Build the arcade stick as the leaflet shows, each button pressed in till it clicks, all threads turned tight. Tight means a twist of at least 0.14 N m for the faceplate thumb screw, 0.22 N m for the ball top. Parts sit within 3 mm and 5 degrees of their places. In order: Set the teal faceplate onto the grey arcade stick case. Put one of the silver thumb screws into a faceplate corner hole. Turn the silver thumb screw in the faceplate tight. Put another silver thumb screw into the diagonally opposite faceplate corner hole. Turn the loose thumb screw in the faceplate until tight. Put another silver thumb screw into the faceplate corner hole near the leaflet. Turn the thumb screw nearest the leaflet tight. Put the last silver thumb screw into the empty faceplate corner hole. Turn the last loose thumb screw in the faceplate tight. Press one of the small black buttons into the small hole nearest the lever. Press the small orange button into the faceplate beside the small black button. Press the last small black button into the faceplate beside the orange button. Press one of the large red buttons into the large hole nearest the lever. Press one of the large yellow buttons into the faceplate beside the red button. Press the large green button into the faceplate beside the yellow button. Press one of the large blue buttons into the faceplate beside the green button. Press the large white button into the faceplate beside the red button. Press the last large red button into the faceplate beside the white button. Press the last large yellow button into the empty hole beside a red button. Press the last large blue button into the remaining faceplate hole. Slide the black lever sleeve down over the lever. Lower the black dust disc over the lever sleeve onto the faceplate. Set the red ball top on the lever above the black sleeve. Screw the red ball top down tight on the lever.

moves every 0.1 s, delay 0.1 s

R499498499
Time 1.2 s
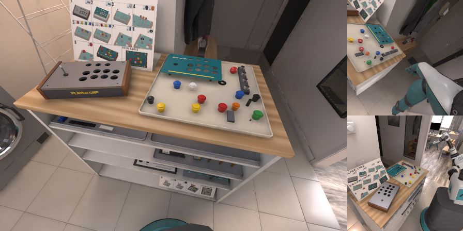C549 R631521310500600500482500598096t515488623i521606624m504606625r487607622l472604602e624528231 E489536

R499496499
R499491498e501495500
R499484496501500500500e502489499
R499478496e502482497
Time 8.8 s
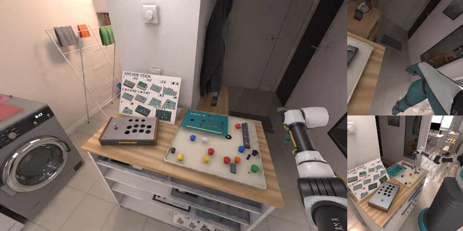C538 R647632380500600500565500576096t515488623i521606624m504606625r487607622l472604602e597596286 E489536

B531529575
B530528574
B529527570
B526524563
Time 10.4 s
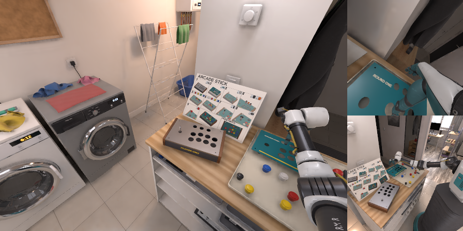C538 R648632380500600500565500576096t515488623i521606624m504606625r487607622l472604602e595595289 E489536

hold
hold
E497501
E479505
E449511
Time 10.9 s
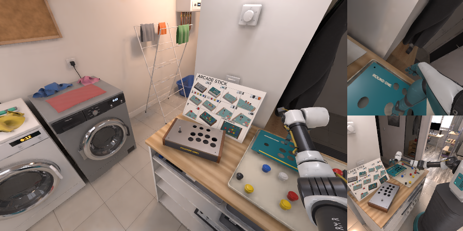C538 R648632380500600500565500576096t515488623i521606624m504606625r487607622l472604602e595595290 E489536

E420517
E405520
E413519
E441513
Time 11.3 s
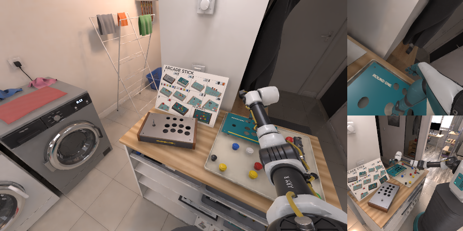C541 R603631414500600500542500591096t515488623i521606624m504606625r487607622l472604602e576594313 E474539

hold
hold
hold
hold
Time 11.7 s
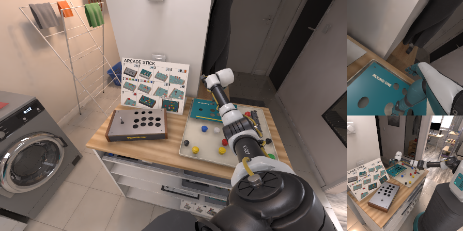C543 R564630432500600500523500597096t515488623i521606624m504606625r487607622l472604602e557593328 E462542

hold
hold
R503510495503500503500t500504501i500496501m500495500r500495500l500497502
R505523493506500505500
R505528493506500505500i500495501m500495500r500495500l500497502
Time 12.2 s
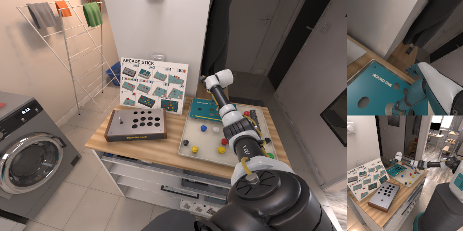C544 R564633432498600502523499597096t515490624i521603625m504604625r488604622l472603603e558594327 E462542

R503523496504500504500t500505501m500500501l500498501
R500517498t500510502i500495501m500499500
R499512498t500501500i500499500m500499500
R499505498
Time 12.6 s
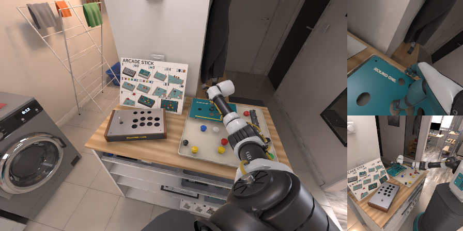C544 R564643431493600506523495597087t515497625i521598626m504601626r488601622l472600605e562598322 E462542

Rm500499500
Ri500501500
Rt500506500i500495500m500495500r500494500l500499501
Rt500512500i500489500m500489500r500488500l500494503
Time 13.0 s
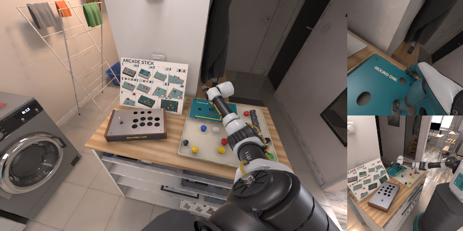C544 R564644431493600506523495597090t515494624i521599626m504600626r488601622l472600605e562599322 E462542

Rt500512500i500489500m500488500r500488500l501493503
Rt500504500i500502500m500499500r500496500l501494503
Rt500507501i500501501
Rt500516501i500496501m500502500r500499500
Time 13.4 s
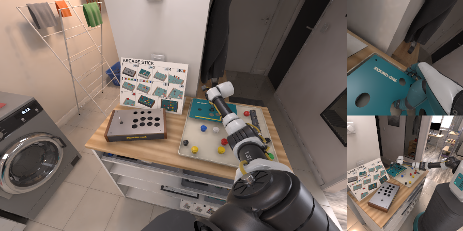C544 R564644431493600506523495597077t515501624i521593626m504592626r487592622l473594608e562599322 E462542

Rt500520501i500490501m500497500r500497500
hold
Rt500518499i500489500m500494499l499499500
Rt500518499
Rm500494500
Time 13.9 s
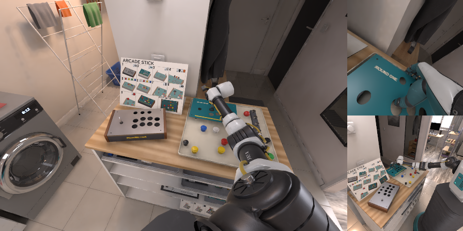C544 R564644431493600506523495597074t516504625i521593626m504594625r487593621l473591609e562599322 E462542

Rm500495500
R500495498r500496500
R500490498
R500483498
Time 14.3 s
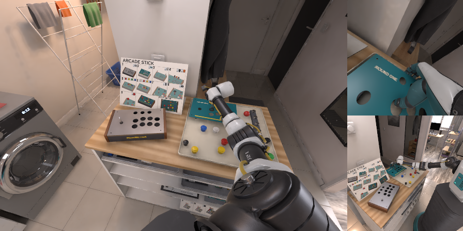C544 R564644431493600506523495597073t516504625i521593626m504593625r487593621l473587610e562599322 E462542

R500476498
R504466496500497500500
R510456493500491500500
R514452489500485500500
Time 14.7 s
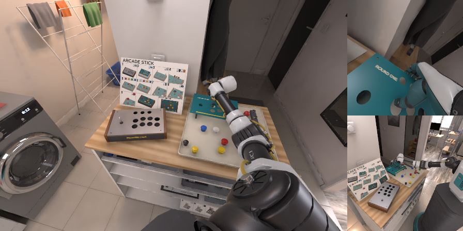C544 R565634430493600507521495598073t516504625i521593626m504593625r487593621l473587610e566596322 E462542

R512456484500482500500
R502462480500480500500
R488467476500479500500
R470473475500481501500
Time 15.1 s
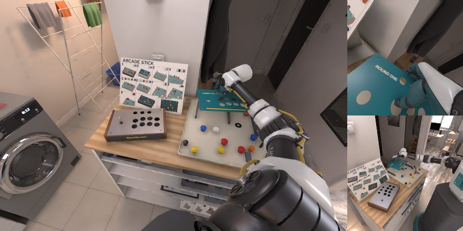C544 R568619425493600506496494600073t516504625i521593626m504593625r487593621l473587610e582583318 E462542

R455481475499485501500
R446487476499490501500t499518500r501495501
R443492479499494501500
R443494483499496500500
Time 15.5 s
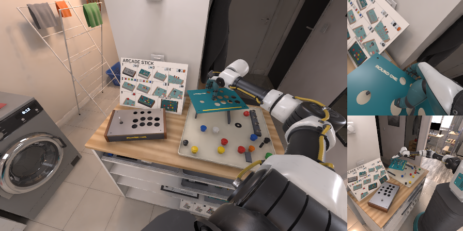C543 R551612416492600504478494597073t516504625i521593626m504593625r487593622l473587610e592568315 E462542

R441496485i499490501r501497500
R441496487
R441497487500500500500
R441498488500501500500
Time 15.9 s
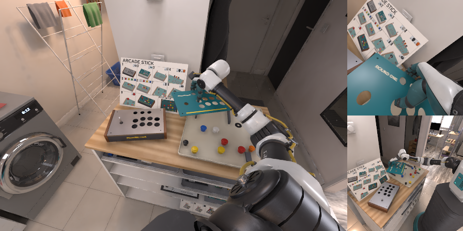C544 R528611411491600503476495597073t515504625i521593626m504593625r488593622l473587610e578589318 E462542

R441499488500502500500
R441499489500503500500
R442500490500503500500
R442501491499503500500
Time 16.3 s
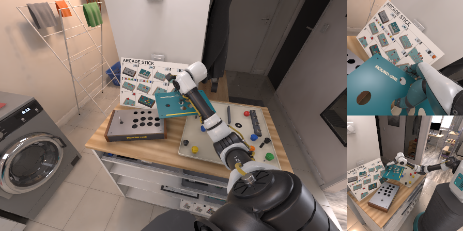C544 R506612407491600504479494598073t515504625i521593626m504593625r488593622l473587610e551606321 E462542

R443501491500503499500
R443502491500504499500
R442503491500504500500
R442504491500505500500
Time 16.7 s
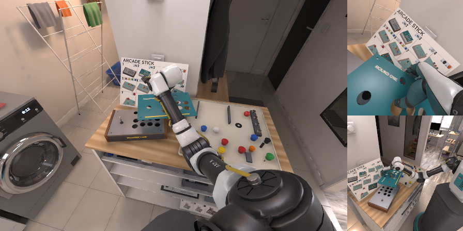C544 R484613404492600504483495598073t515504625i521593626m504593625r488593622l473587610e523611318 E462542

R442505492500505500500
R443507492500505500500
R445509493500505500500
R454512494
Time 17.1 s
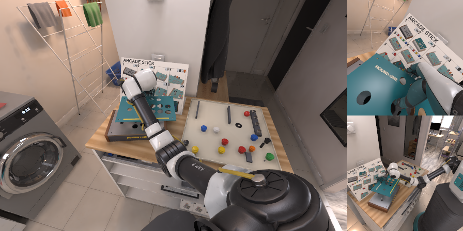C543 R461616402492600504490495599073t515504625i521593626m504593625r488593622l473588610e501608313 E462542

R467514495500502500500
R481512497
hold
hold
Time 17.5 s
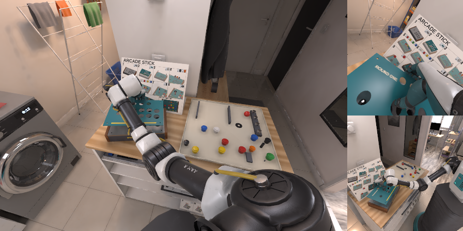C543 R449622401492600504493495600073t515504625i521593626m504593625r488593622l473588610e491605309 E462542

R500498498
Ri500489500r499496500
hold
hold
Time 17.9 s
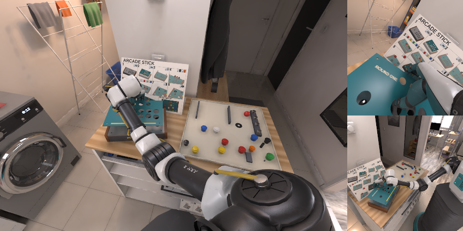C543 R449622401492600504493495600073t515504625i521592626m504593625r487593622l473588610e491605309 E462542

R500498499
hold
hold
hold
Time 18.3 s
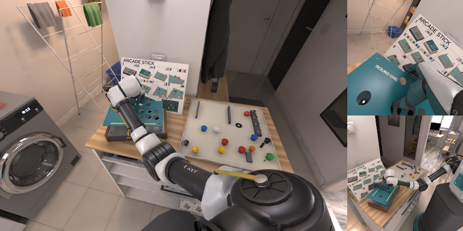C543 R449622401492600504493495600073t515504625i521592625m504592625r487592621l473588609e491605309 E462542

R501503497503499496500
R501509496506499494500
R501516495505499494500
R500518497
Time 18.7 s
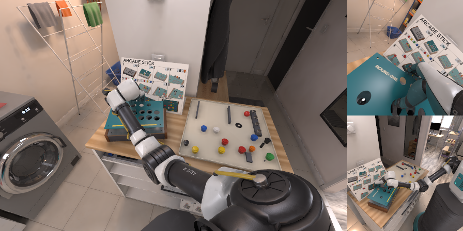C543 R450625401497600509491491599073t515504625i521592625m504592625r487592621l473589609e491607307 E462542

R500516498
R500513499
R500506499
hold
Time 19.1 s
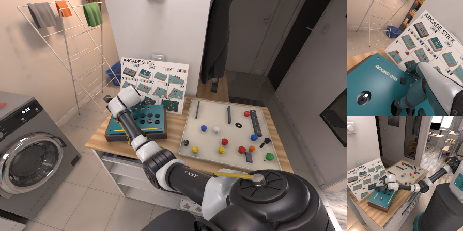C543 R450632401498599510491490599073t515504625i521592625m504592625r487592621l472589609e491609305 E462542

hold
hold
R500500498501500500500
R500502498
R500503498
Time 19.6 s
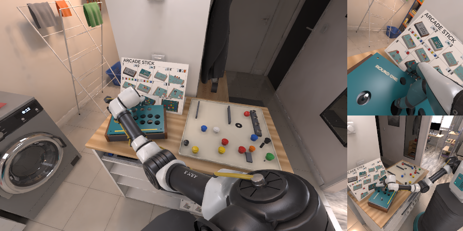C543 R450633400498599511491489599073t515504625i521592625m504592625r487592621l472589609e492610305 E462542

R500502498
hold
hold
hold
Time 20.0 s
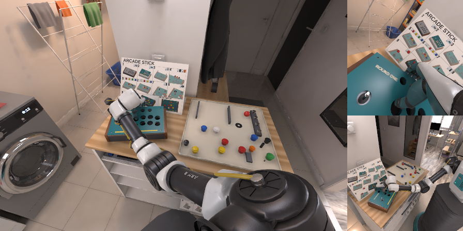C543 R450634400498599511491489599073t515504625i521592625m504592625r487592621l472589609e492611304 E462542

R500498499t500509500i500495501m500498500r501498500l500501500
Rt501500500i500499500m500499500r500499500l500501500
R500499499t500498500i500502500m500502500r500502500l500502499
R500500499t500498500i500503500m500503500r500503500l500502499
R500501498i500502500m500502500
Rt500498500i500503500m500503500r500504500l499505498
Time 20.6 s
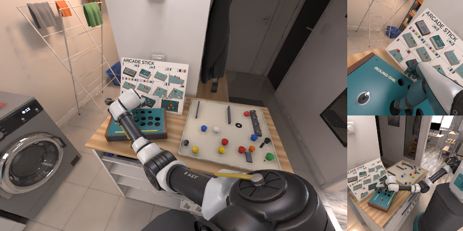C543 R450634400498599511491489599079t515500625i521595625m504595625r487595621l473588609e492610304 E462542

Rt500495500i500504500m500505500r500505500l500507497
hold
Rt500496500l500507498
Rl499506498
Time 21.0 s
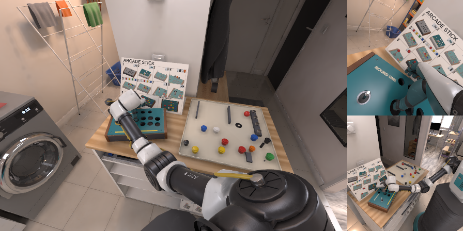C543 R450635400498599511491489599088t515496625i521599625m504599625r487600622l474591608e492611304 E462542

R500494499l499507497
R500488499498500500500l499505498
R500483500496500500500
R500482500494500499500
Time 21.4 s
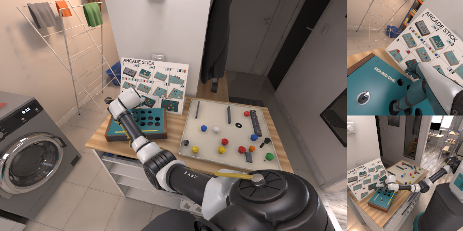C543 R450633400498600509491491599090t515494625i521599625m504600625r487600622l472598605e492610304 E462542

R500482499494500499500
R500482499495500499500
R500485499496500499500
hold
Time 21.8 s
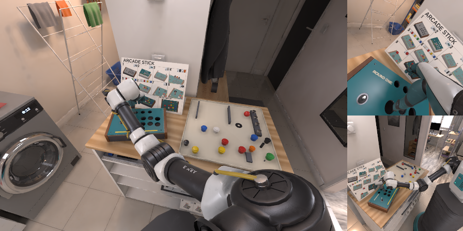C543 R450626400499600502491498600090t515494625i521599625m504600625r487600622l472600605e490605308 E462542

hold
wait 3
Rt500499500i501501500r501499500
Rt500497499i501503500m501502500r500482499l501492503
Rt500495499i502505499m502504500r501452483l504465503
